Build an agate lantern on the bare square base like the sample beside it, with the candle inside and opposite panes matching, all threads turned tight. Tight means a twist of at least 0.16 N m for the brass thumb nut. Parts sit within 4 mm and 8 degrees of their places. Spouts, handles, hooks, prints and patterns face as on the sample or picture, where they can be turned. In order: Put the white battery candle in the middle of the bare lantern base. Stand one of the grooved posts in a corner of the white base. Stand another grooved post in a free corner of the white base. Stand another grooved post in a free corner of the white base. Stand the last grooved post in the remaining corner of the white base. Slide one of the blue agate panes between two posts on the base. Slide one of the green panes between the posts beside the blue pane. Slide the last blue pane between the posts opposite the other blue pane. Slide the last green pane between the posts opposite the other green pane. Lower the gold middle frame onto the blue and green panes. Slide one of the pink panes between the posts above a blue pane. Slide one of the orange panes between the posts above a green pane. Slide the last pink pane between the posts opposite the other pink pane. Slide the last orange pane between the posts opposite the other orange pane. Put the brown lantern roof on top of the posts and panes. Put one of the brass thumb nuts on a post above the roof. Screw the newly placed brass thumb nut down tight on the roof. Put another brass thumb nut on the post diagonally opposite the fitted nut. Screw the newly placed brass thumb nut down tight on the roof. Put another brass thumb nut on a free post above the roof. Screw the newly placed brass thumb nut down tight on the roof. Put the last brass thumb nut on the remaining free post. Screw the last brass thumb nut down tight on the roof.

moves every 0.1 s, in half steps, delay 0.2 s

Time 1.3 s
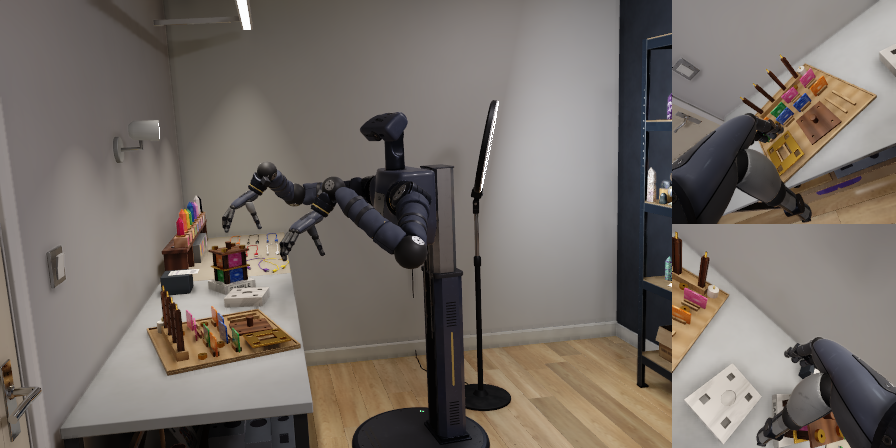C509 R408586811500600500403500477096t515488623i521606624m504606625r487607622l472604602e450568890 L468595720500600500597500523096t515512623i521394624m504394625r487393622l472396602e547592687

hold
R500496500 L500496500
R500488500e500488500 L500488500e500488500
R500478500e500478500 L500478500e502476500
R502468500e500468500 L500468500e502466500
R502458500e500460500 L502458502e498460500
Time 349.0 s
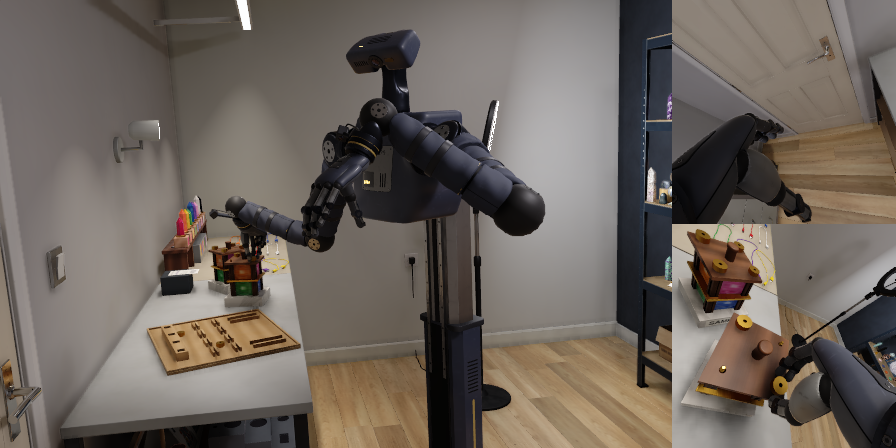C509 R417610794500600501523498597028t516525624i524568625m506568625r490542557l478541552e486588744 L497546539500600500584500555096t515512623i521394624m504394625r487393622l472396602e582543535

R504490501500396502500t499500500r500500504e601480547
R502492500500394502500r500500504l501499504e592470550
R502494500500394502500r500500502l500500502e580458552
R500498502500396502500r500500502
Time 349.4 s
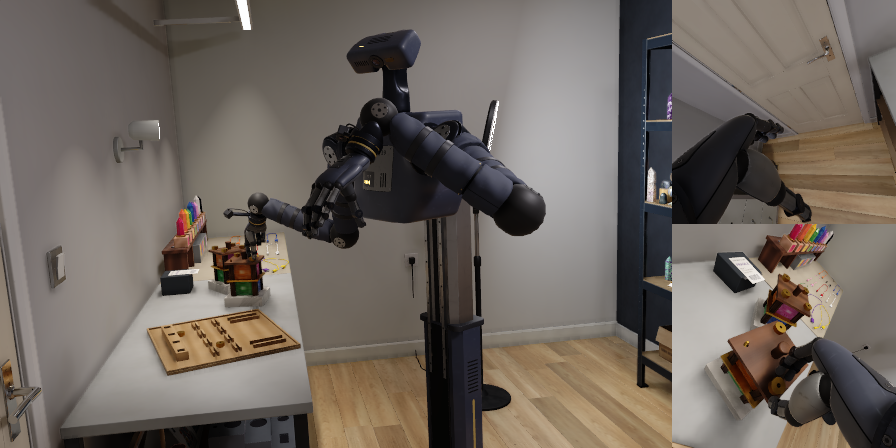C509 R418608794500600502449499586029t515525624i524569625m506569625r490540563l479539558e507584754 L497546539500600500584500555096t515512623i521394624m504394625r487393622l472396602e582543535

R499502504500396502500r500500501
R499506504498396500500e517440557
R498508504498398500500
R496508503500398502500
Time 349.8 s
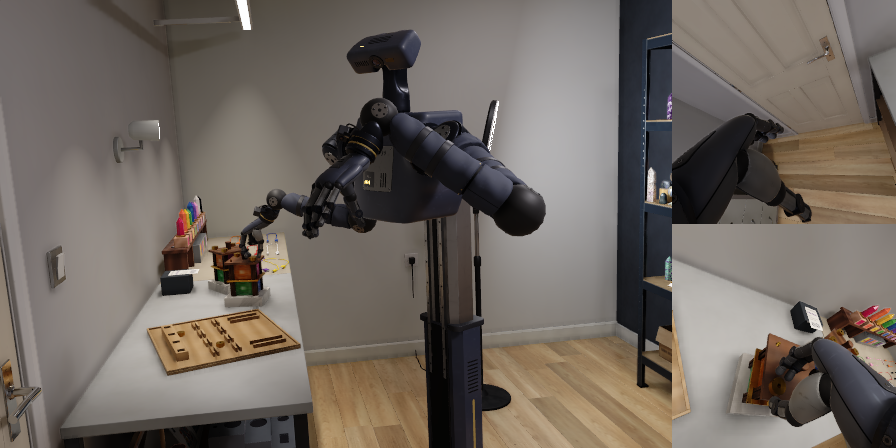C509 R418608794499600501403499524029t515525624i524569625m506569625r490540566l478539559e516572767 L497546539500600500584500555096t515512623i521394624m504394625r487393622l472396602e582543535

R498506504500398502500
R498502502498396502500
R498500500498394500500
R496498499500394502500
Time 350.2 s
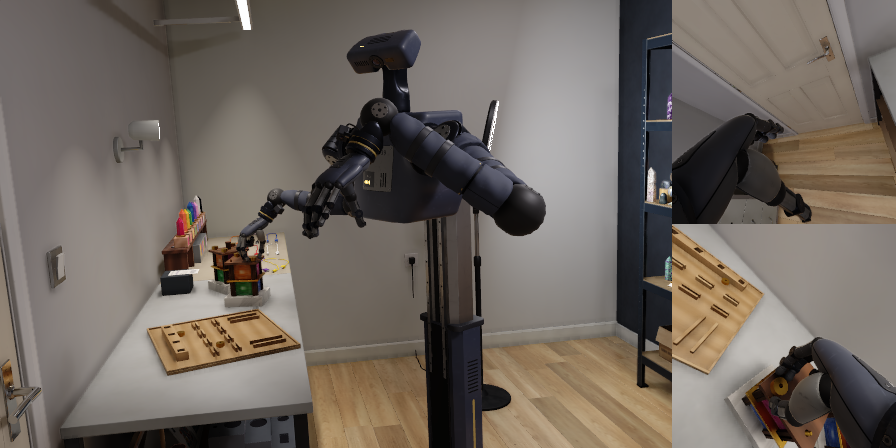C509 R418610794499600500414499449029t515525624i524569625m506569625r490540566l478539559e505562776 L497545540500600500584500555096t515512623i521394624m504394625r487393622l472396602e582543535

R496498499502396502500
R498498500500412500500
R500498500500430500500
R502498502500460500500
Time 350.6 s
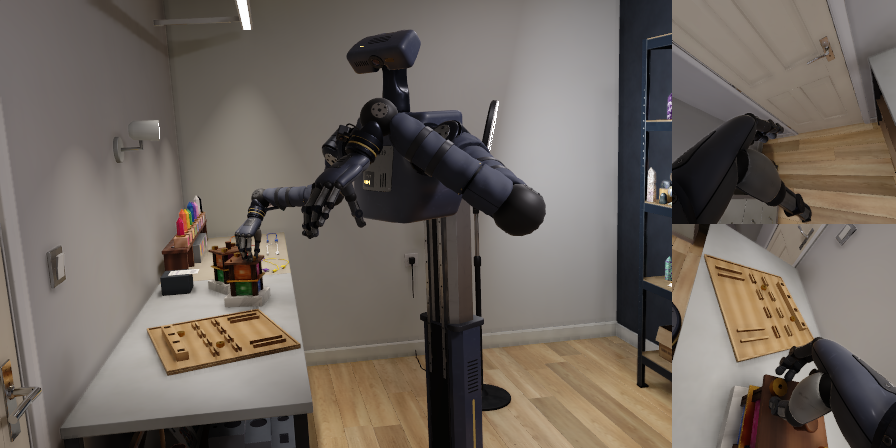C509 R417610794499600499475498403029t515525624i524569625m506569625r490540566l478539559e482552778 L497545540500600500584500555096t515512623i521394624m504394625r487393622l472396602e582543535

R502500502502486500500
hold
R502500500
hold
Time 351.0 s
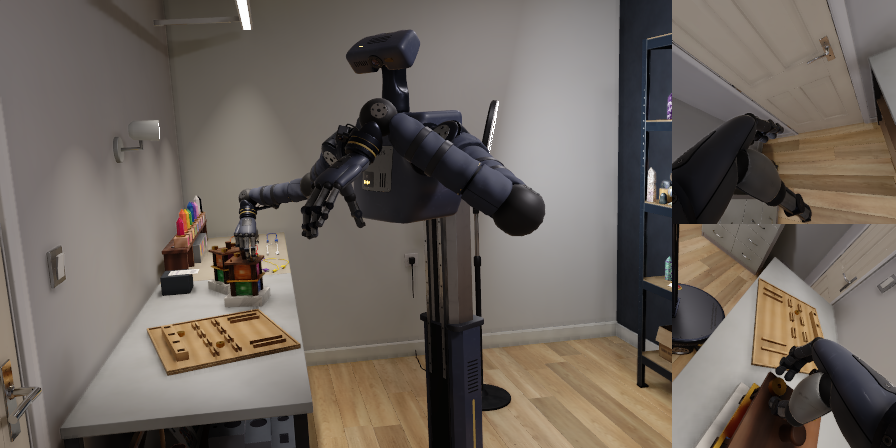C509 R417610794499600499500499400029t515525624i524569625m506569625r490540566l478539559e477549778 L497546539500600500584500555096t515512623i521394624m504394625r487393622l472396602e582543535

Rt500503500i500497500m500498500
R498502498498500498500t500505500i500495500m500496500
hold
Rt500504500i500496500m501496500
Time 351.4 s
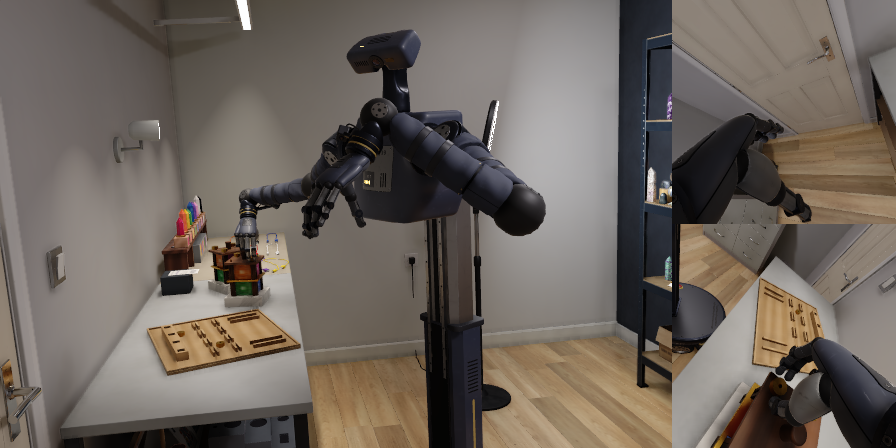C509 R417610794499600499500499400027t515526624i524568625m506568625r490540566l478539559e476549777 L497546539500600500584500555096t515512623i521394624m504394625r487393622l472396602e582543535

Rt500502500i499500500m501500500
Rt501506498i499498499m500499499r500500499l501500499
R500500498500504500500t501509498i499497499m500498499r500500497l501500497
R500500498500524498500t501507498i500497499m500499499
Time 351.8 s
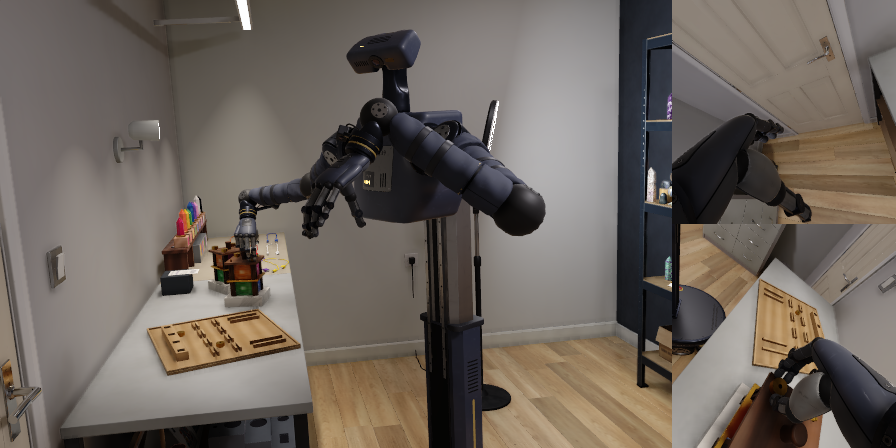C509 R417610794500600498500498400021t515529624i523565625m507565625r490540566l478539559e476549777 L497545540500600500584500555096t515512623i521394624m504394625r487393622l472396602e582543535

R502500498500550498500t501507498i500496499m500498499r500500497
R504502501500576500500r500500497l501500498
R504500501500596502500t502508498i499495499m500497500l501501498
R504498501500604500500t502509498m500496500r500500497l500500498
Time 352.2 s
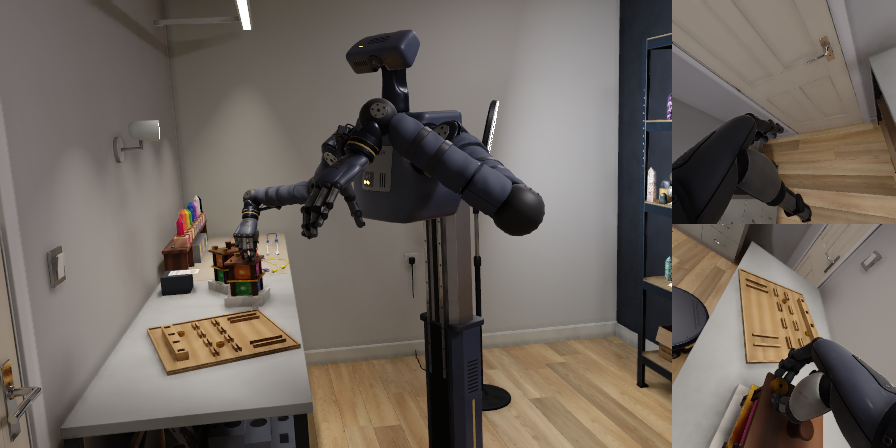C509 R417610794500600498466498406019t514530624i524564625m506564624r490540562l479539556e487554778 L497546540501600500584500555096t515512623i521394624m504394625r487393622l472396602e582543535

R504500501500606500500t502509498m500496499r500500497l500500498
R502500500500604500500t502510498i499494499l500500498e596536474
R502500500500602500500m499496499r500501498l500501498
R502500498502600502500r500501498l500501498
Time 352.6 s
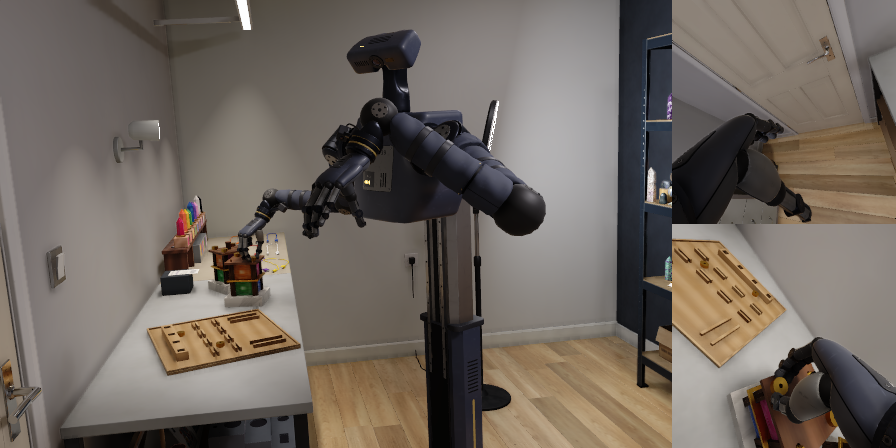C509 R417610794499600499409499458018t514531624i524564625m507564624r490540559l479540553e509564774 L497545540500600500584500555096t515512623i521394624m504394625r487393622l472396602e582543535

R502500498502598502500e539540461
R500502498500598500500
R498502498500602500500i499493498m500496498r499501499l500501499
R498502498500606500500
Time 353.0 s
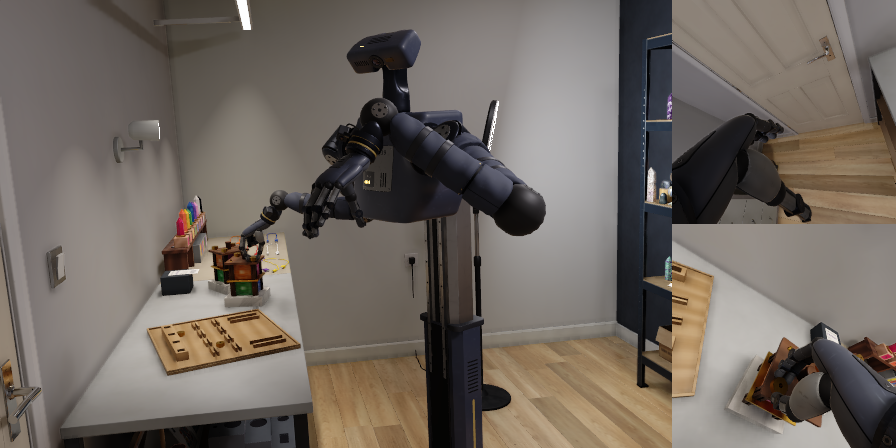C509 R418610794498600500405498531018t514531624i524564626m506564625r491541557l479541552e518572766 L497545540500600500584500555096t515512623i521394624m504394625r487393622l472396602e582543535

R498502498500606498500
R500502498500606498500r500502499
R500502498500606498500
R498500498500606498500
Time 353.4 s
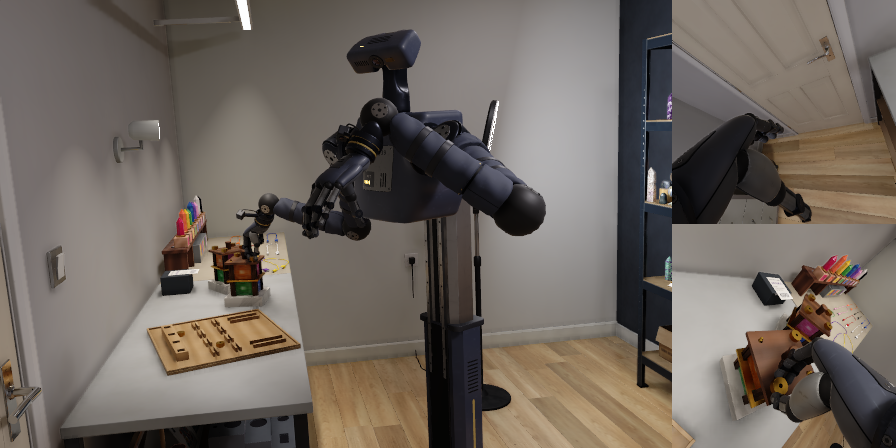C509 R418610794498600502455498589018t515531624i524564625m506563624r490542556l478542551e506585754 L497546539500600500584500555096t515512623i521394624m504394625r487393622l472396602e582543535

R498500498498606498500
R498500498498596498500e397494473
R500500498499578496500
R500500498499550496500
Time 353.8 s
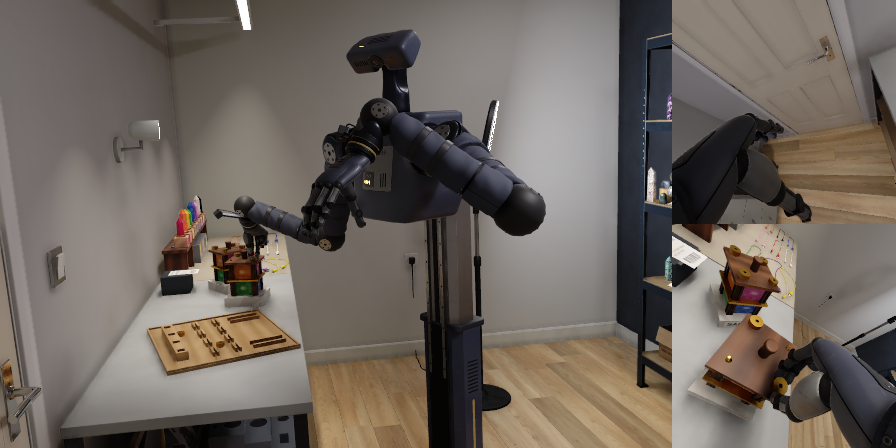C509 R417610794499600502530498595018t515531624i524564625m506563624r490543556l478542551e484587745 L497546539500600500584500555096t515512623i521394624m504394625r487393622l472396602e582543535

R500500498500520498500
hold
hold
hold
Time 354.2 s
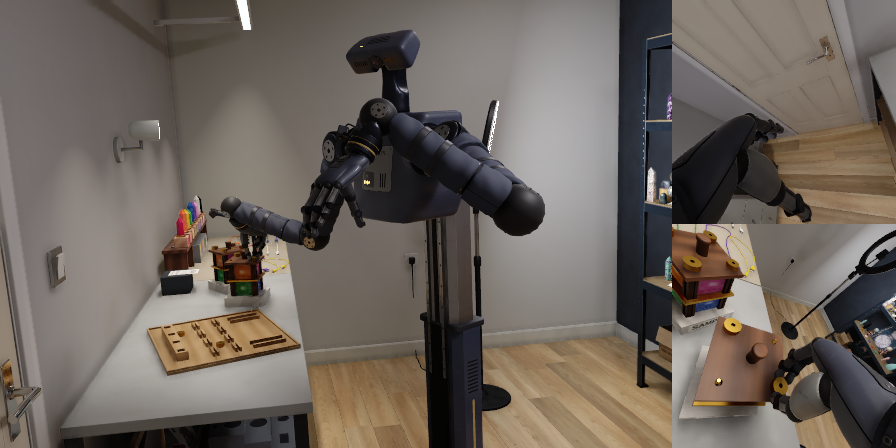C509 R417610794500600503551498586018t515531624i524564625m506563624r490543556l478542551e477586743 L497546540500600500584500555096t515512623i521394624m504394625r487393622l472396602e582543535

R500500500498498500500t501504499i499497499m500498500
R500500500498496500500t500499500i500501500m500501500
R500500500498494500500t500498500i500502500m500502500
R500500500498492500500t500497500i500503500m500503500
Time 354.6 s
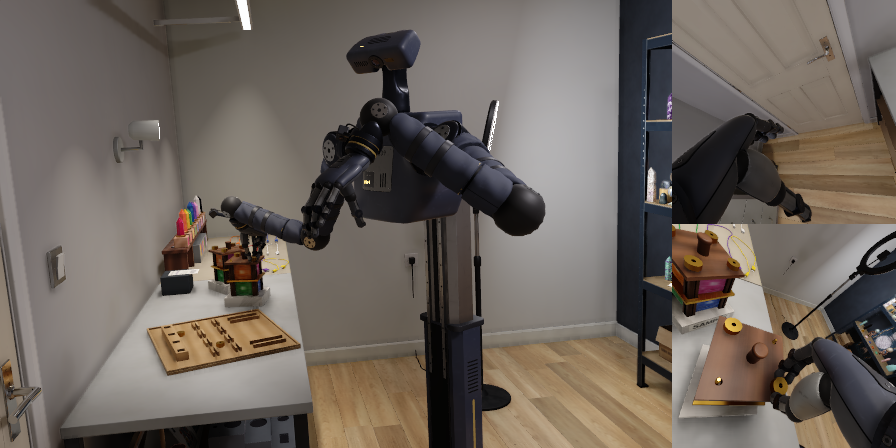C509 R417610794501600502549498587019t515530624i524564625m506564625r490543556l478542551e477586743 L497546539500600500584500555096t515512623i521394624m504394625r487393622l472396602e582543535

R500500500500492500500t500496500i500504500m500504500
R500500500500490500500
R502500500500476500500t500497500r500499502l500499501
R502500500502456500500r500498506l501498506
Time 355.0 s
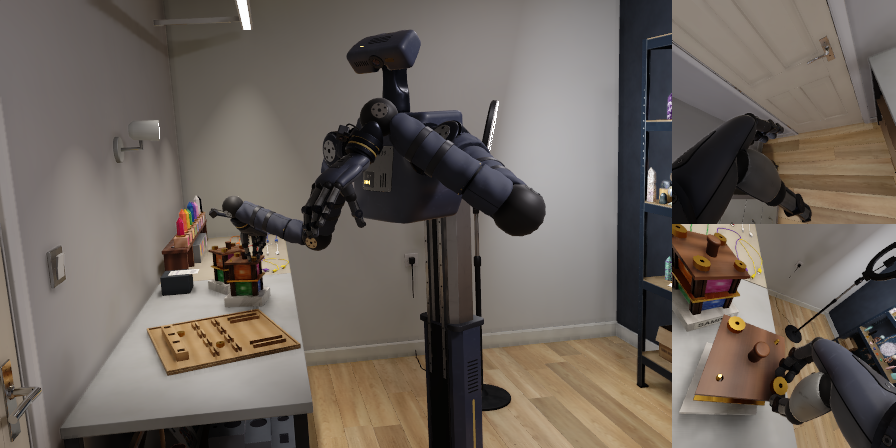C509 R417610794501600501543499590027t515526624i524569626m506568625r490543556l478542551e479586744 L497546539500600500584500555096t515512623i521394624m504394625r487393622l472396602e582543535

R502496498500424500500r500499505l500499504
R502492500500398500500m501501501r500499503l500499503e604498539
R504490501500388502500r500498504l500500502e613484549
R504490501500384502500e607470550
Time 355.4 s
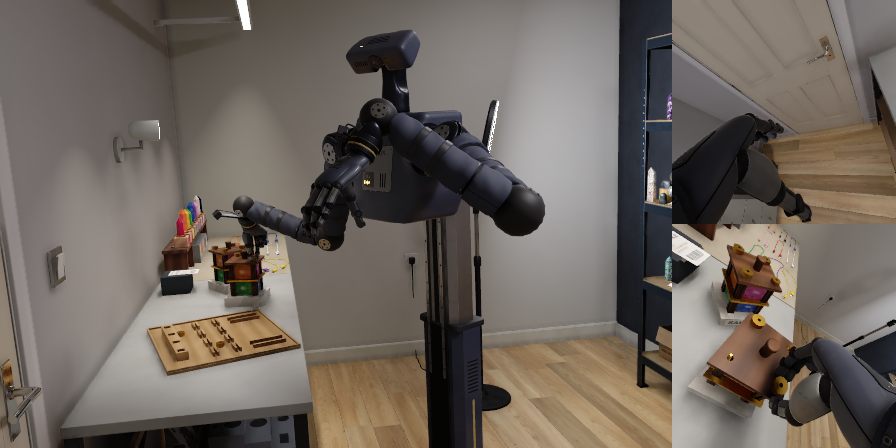C509 R417609794500600502491498600029t515525624i524569626m506568625r490541561l478540555e494587749 L497546539501600500584500555096t515512623i521394624m504394625r487393622l472396602e582543535

R502492500500384500500e594456554
R500496502500386500500r500500502l500500502
R499500504498390502500
R499502504498396502500
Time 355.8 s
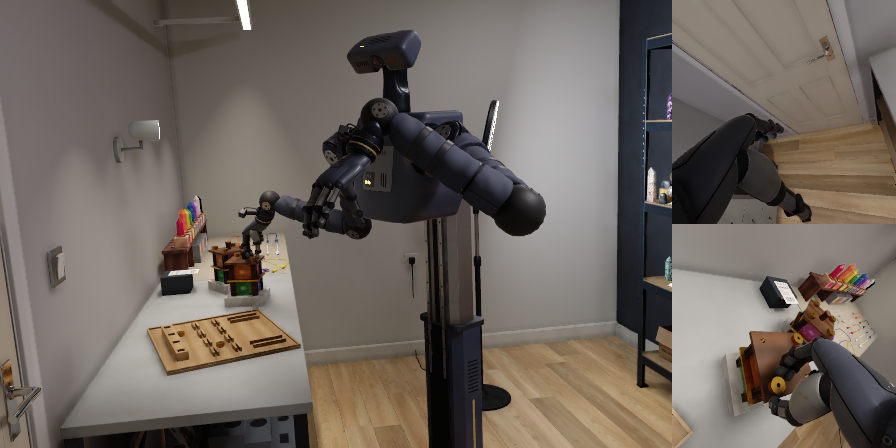C509 R418608794500600502418499557030t515525624i524569626m507569626r490539564l478540557e514578761 L497546539500600500584500555096t515512623i521394624m504394625r487393622l472396602e582543535

R498506504500400502500r500501501l501500501e498446548
R496510503500400502500
R496508503498406502500
R496502501498418502500l500499501
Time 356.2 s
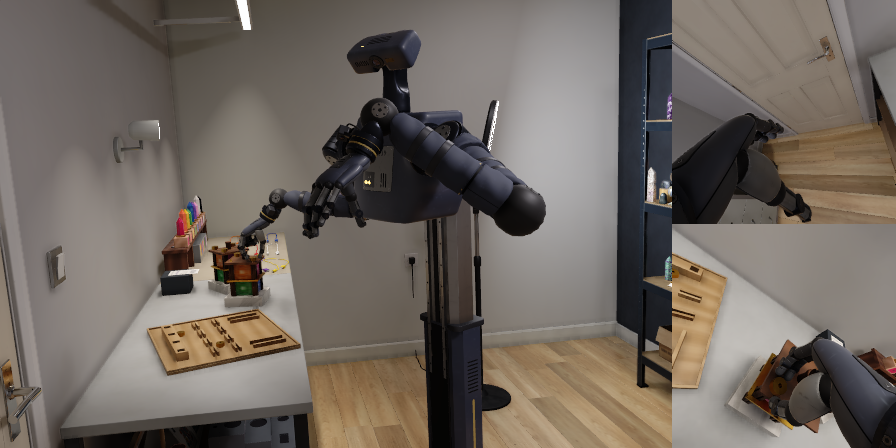C509 R418610794499600501401500484030t515525624i524569626m507569626r490540566l479540559e515566772 L497545540500600500584500555096t515512623i521394624m504394625r487393622l472396602e582543535

R498498500500440502500
R500498500500472502500
R502500500500492500500
hold
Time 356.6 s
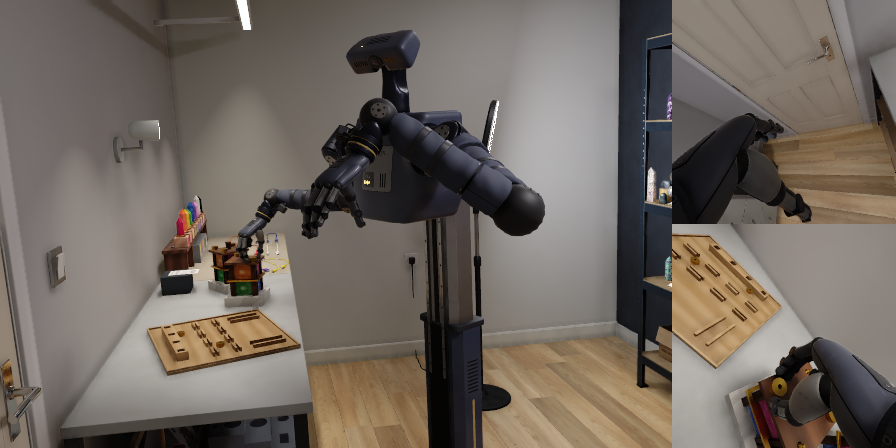C509 R417610794498600499418498443030t515525624i524569626m507569626r490540566l479539560e506562776 L497546540500600500584500555096t515512623i521394624m504394625r487393622l472396602e582543535

hold
hold
hold
hold
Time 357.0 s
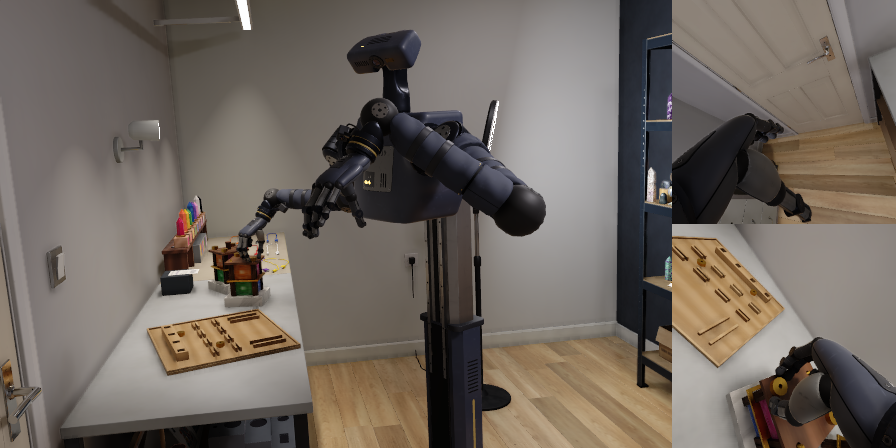C509 R417610794498600499418498442030t515525624i524569626m507569626r490540566l478539560e506561776 L497546539500600500584500555096t515512623i521394624m504394625r487393622l472396602e582543535

hold
R502500500t500503500i500496500m500496500
R502500500t500505500i500494500m500494500
R502500500i500494500
Rt500502500i500499500m500499500
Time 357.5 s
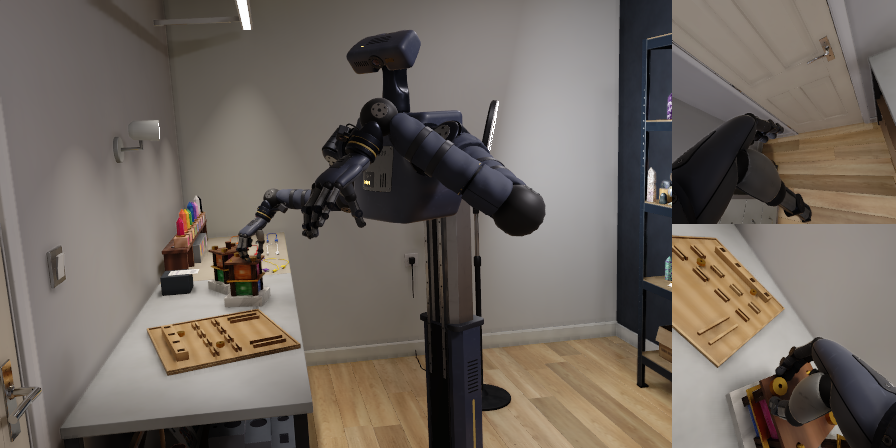C509 R418610794498600499418498442027t515526624i524567626m507567626r490540566l478539560e506561776 L497546539500600500584500555096t515512623i521394624m504394625r487393622l472396602e582543535

Rt501504499i500498499m500498499r500500499l500500499
R500500500500506500500t501508498i499496499m499496498r500500497l501501498
R500500500500530500500t501511497i499494498m499494498l501501497
R502498500500556500500r500500497
